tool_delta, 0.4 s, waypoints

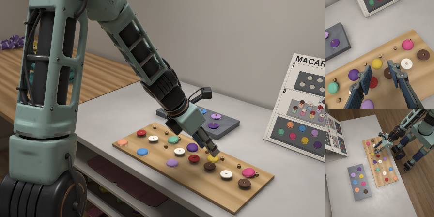R 111 540 849, 46 83 31, 53 2 -85, 44. Camera 1421, -1 44 90, 100 3 0

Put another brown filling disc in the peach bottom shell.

R487520508497499501500
